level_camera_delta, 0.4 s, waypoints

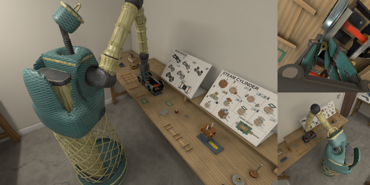R 32 768 1272, 1 100 0, 68 -1 73, 17. Base. Camera 883, -2 60 80, 100 4 0

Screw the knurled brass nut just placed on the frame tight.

R498499502500527500483 B500500500
